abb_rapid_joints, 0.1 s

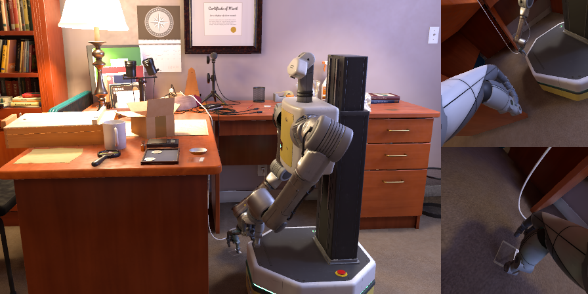R joints -9 32 -23 65 162 45 -76, 290 -489 28, 0 -2 -100, 45 -89 1, 45, tips 12 9 134, 16 92 135, 7 47 80, -11 43 72. L joints 66 100 -127 128 -35 14 68, 299 329 471, 0 0 -100, -17 98 0, 0, tips 19 -45 119, 20 -55 120, 7 -48 71, -11 -45 63. Torso joints 354. Camera 516 1695 1186, -7 -97 -25, -100 7 0
T_ROB_R: MoveAbsJ [-9.2,31.6,-23.0,64.8,161.6,45.2,-76.0], vmax, fine, tool0;
T_ROB_R: g_MoveTo 44.8;
T_ROB_R: Set_thumb [11.7,8.8,134.2];
T_ROB_R: Set_index [16.3,92.2,135.3];
T_ROB_R: Set_middle [7.0,47.3,79.7];
T_ROB_R: Set_ring [-10.6,43.3,71.6];
T_ROB_L: MoveAbsJ [66.4,100.4,-127.0,128.4,-34.7,14.0,68.1], vmax, fine, tool0;
T_ROB_L: g_MoveTo 0.0;
T_ROB_L: Set_thumb [19.1,-45.5,118.8];
T_ROB_L: Set_index [20.5,-55.2,119.8];
T_ROB_L: Set_middle [6.9,-47.9,70.9];
T_ROB_L: Set_ring [-11.1,-45.3,63.3];
Set_torso [353.9];

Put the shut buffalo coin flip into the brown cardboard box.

T_ROB_R: MoveAbsJ [-9.1,31.6,-23.0,64.8,161.5,45.2,-76.0], vmax, fine, tool0;
T_ROB_R: g_MoveTo 44.9;
T_ROB_R: Set_thumb [11.7,8.3,134.0];
T_ROB_R: Set_index [16.4,92.4,135.3];
T_ROB_R: Set_middle [7.0,47.3,79.8];
T_ROB_R: Set_ring [-10.6,43.3,71.7];
T_ROB_L: Set_thumb [21.1,-58.5,113.8];
T_ROB_L: Set_index [23.5,-43.2,112.8];
T_ROB_L: Set_middle [6.9,-47.9,67.9];
T_ROB_L: Set_ring [-11.1,-46.2,60.0];
